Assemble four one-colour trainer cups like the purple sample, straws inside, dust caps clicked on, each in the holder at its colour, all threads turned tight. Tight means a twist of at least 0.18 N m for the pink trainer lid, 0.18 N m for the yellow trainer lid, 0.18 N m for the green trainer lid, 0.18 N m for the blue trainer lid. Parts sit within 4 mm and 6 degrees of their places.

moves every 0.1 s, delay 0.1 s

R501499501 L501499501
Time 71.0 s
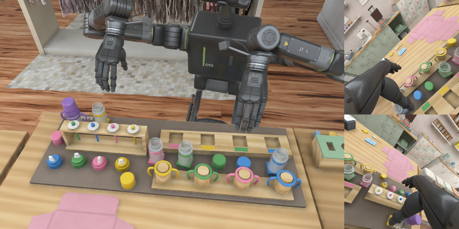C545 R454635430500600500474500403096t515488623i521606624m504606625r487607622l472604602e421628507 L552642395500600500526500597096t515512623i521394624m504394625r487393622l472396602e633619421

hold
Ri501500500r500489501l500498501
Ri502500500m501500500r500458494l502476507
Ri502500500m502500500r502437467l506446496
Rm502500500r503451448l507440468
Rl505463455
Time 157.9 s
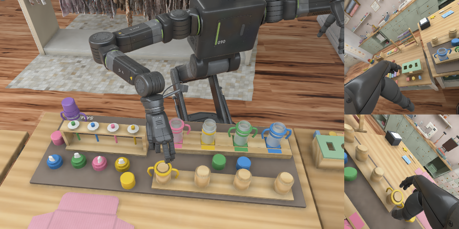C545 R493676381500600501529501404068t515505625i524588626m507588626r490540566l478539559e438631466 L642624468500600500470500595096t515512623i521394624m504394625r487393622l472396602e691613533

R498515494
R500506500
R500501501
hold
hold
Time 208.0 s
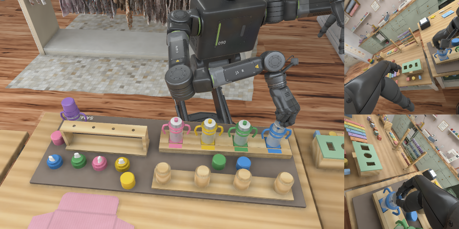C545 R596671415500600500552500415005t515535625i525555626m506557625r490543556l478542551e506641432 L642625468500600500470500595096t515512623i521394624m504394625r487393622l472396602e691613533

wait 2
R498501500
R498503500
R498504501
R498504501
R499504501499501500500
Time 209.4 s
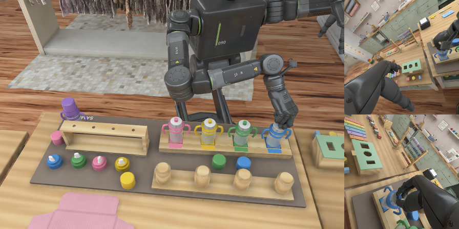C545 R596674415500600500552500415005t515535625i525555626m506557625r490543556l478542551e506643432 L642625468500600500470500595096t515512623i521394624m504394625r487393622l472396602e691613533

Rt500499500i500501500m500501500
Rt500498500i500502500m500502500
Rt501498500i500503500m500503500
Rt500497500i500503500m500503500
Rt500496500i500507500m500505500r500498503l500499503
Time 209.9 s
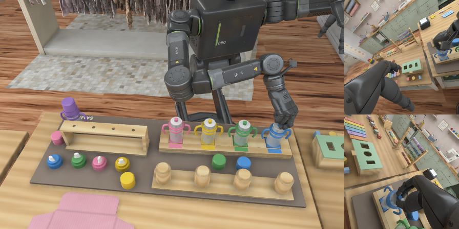C545 R596674415500600500552500415011t515532625i525558626m506559625r490543556l478542551e505643432 L642625468500600500470500595096t515512623i521394624m504394625r487393622l472396602e691613533

Rt500498500i499506500r500499503
R499499500r500498506l501498506
Ri499501500r500499504
R499495501r500500504l500500503
R498488501r500500502l500500502
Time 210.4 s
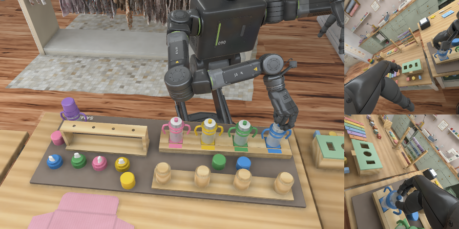C545 R596674415500600500552500415019t515530625i524564626m506564625r490541562l479539557e506643432 L642625468500600500470500595096t515512623i521394624m504394625r487393622l472396602e691613533

R491479499500498500500t500496500i500504500m500504500r500500502
R479474497500496500500t500490500i500510500m500510500r500500502
R464475495500494500500t500485500i500514500m500515500r500500502l501500501
R452484494500493500500t500483500i500516500m500517500r500499501
R445492492500493500500t500486500i500513500m500513500r500499501
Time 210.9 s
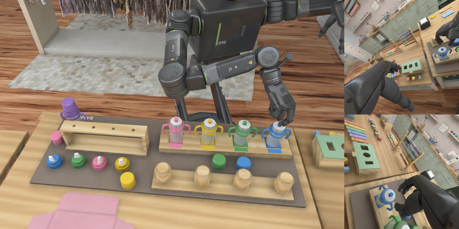C545 R586664414499600500557500418043t515518625i524576626m506576625r490541565l479539559e493639432 L643625468500600500470500595096t515512623i521394624m504394625r487393622l472396602e691613533

R443499492500493500500
R443502492500492500500i500503499
R444504492500492500500
R444506492501493500500
R445507492501493500500
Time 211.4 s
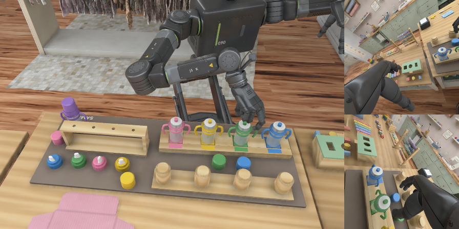C545 R561664410500600499567499425064t515507625i524586625m506586625r490540566l479539559e470641440 L642625468500600500470500595096t515512623i521394624m504394625r487393622l472396602e691613533

R444508492500493500500e452496533
R444508492500493500500
R444509492500493500500
R445508492500492500500
R446508492500492500500
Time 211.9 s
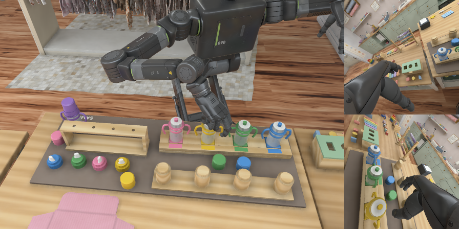C545 R530669405500600500576500435064t515507625i524586625m506586625r490540566l479539559e443639460 L642624468500600500470500595096t515512623i521394624m504394625r487393622l472396602e691613533

R446509492500493500500
R445509492500493500500
R445509492500493500500
R445509492500492501500
R446509492500492501500
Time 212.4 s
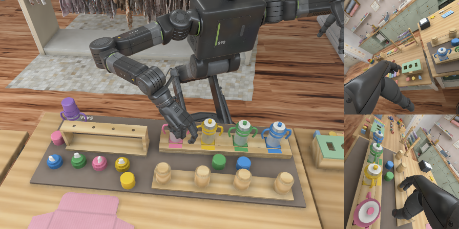C545 R504674401501600500583499445064t515507625i524586625m506586625r490540566l479539559e435636472 L642624468500600500470500595096t515512623i521394624m504394625r487393622l472396602e691613533

R445508492500492500500
R446509491500493500500
R445510492500493501500
R446510492500492501500
R448512492500492501500
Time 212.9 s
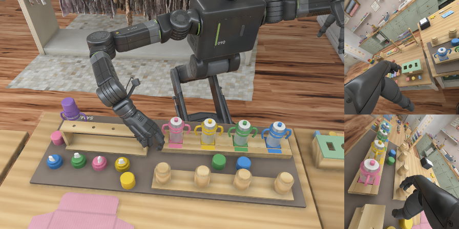C545 R473680396500600500590500457064t515507625i524586625m506586625r490540566l479539559e431634477 L642624468500600500470500595096t515512623i521394624m504394625r487393622l472396602e691613533

R450516492500493500500
R458519494500494500500
R473520496500495501500
R488516498e504503493
R497509500
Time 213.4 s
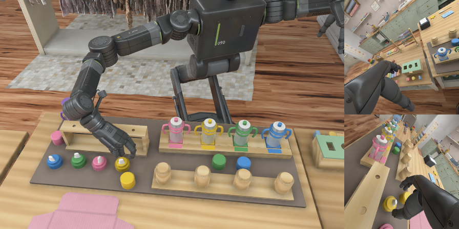C545 R453689392501600500595499467064t515507625i524586625m506586625r490540566l479539559e434638473 L642624468500600500470500595096t515512623i521394624m504394625r487393622l472396602e691613533

R500502501
hold
hold
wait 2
R501498500
R502498500
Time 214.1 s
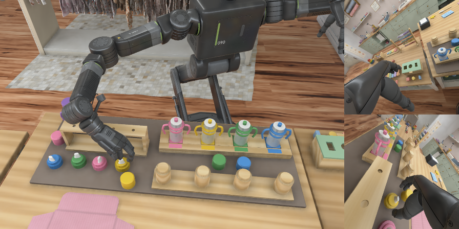C545 R452690392500600500595500467064t515507625i524586625m506586625r490540566l479539559e434637473 L642624468500600500470500595096t515512623i521394624m504394625r487393622l472396602e691613533

R503498500
hold
hold
hold
R501506501500499500500
R501515501
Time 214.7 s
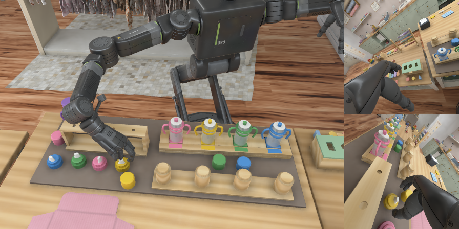C545 R453690392500600500595500468064t515507625i524586625m506586625r490540566l479539559e434638473 L642624468500600500470500595096t515512623i521394624m504394625r487393622l472396602e691613533

R501524501
R501528501
R501525501
R501518501i500496500m500497500
R500509501t500506499i500491500m500492500
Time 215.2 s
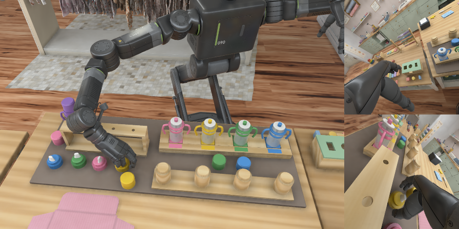C545 R453702392500600500595500468064t515507625i524586625m506586625r490540566l479539559e435641472 L642624468500600500470500595096t515512623i521394624m504394625r487393622l472396602e691613533

R501503501t500510499i500487500m500488500
Rt500510500i500495500m500490500
Rt500504500i500495500
Rt501507500i500497500m500497499
Rt502522497i499490499m500491497r500500497l500500498
Rt503536490i498484496m500484494
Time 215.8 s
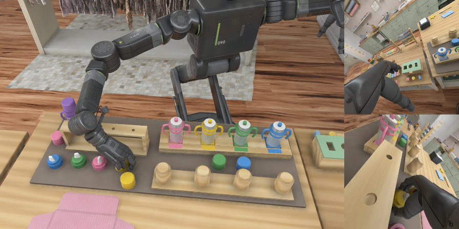C545 R453704393500600500595500468048t515513625i524576625m506576626r490540566l479539559e435642471 L642624468500600500470500595096t515512623i521394624m504394625r487393622l472396602e691613533

R501496501t503539489i498482496m500482494r500500497l501500497
R501492501t503540488i498479495m500480493r500500497
R502482501499497500500t503539488r500500497l501500498
R503472501499494501500t503537489i498481495m499481494r500500497l500500498
R507461503499491502500t503533491i498483496m499483495r500500497l500500498
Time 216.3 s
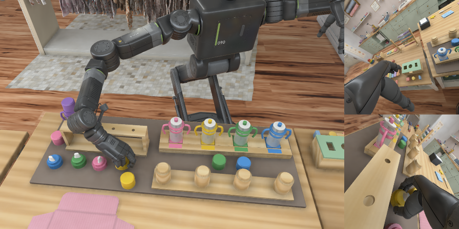C545 R454700393500600499596500471045t515515625i524575625m507576625r490540561l479539555e435641472 L642624468500600500470500595096t515512623i521394624m504394625r487393622l472396602e691613533

R514453505498490502500t502529493i498485497m499485496l500500498
R522451508498488502500t502527494i498486497m500486496r500501497l500501498
R529454511498488502500t502525495i498487498m500487497l500501498
R536459513498487502500t502524495i499488498
R541465515498487502500t501523496m500488497r500501499l500501499
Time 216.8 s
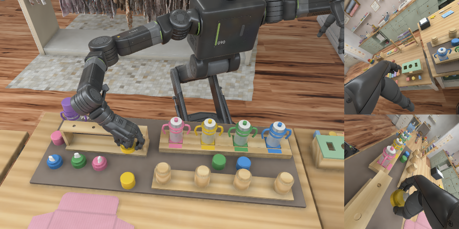C545 R463678396497600495599503489046t515515624i524575625m506576625r490541557l479540552e434636473 L642624468500600500470500595096t515512623i521394624m504394625r487393622l472396602e691613533

R545471516498487502500
R548477517498488501500t501525495i498486497m500486496r499502499l500501499e503497494
R550481518498488501500t502527494e504498493
R551485518498487501500t502529494i498486497m499485496e507499488
R551489518498487501500t503530493i498485497e509503486
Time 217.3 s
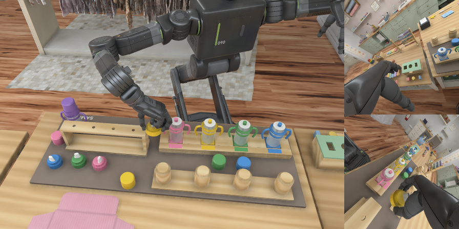C545 R486666404495599490599506512046t515514624i524575625m506576626r490543556l478542551e435635471 L642624468500600500470500595096t515512623i521394624m504394625r487393622l472396602e691613533

R552491519497487501500t503531493
R552493519497488501500
R553495519497488500500
R552497519498488500500
R552498519498487500500
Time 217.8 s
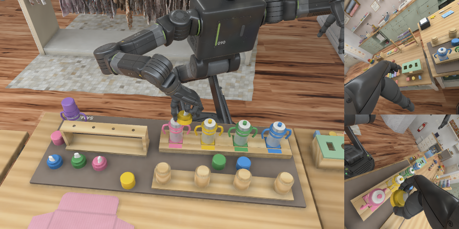C545 R515662414496599484593510535046t515514624i524575625m505576626r490543556l478542551e444638459 L642624468500600500470500595096t515512623i521394624m504394625r487393622l472396602e691613533

R548503518497488500500
R544511516497488500500t502530493e522506480
R531517512498491500500
R516521507499494500500
R505518503
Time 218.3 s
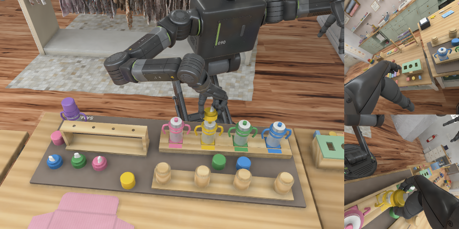C545 R534669421498598480586512550046t515514624i524575625m505576626r490543556l478542551e453641451 L642625468500600500470500595096t515512623i521394624m504394625r487393622l472396602e691613533

R500511501500499499500
hold
hold
hold
hold
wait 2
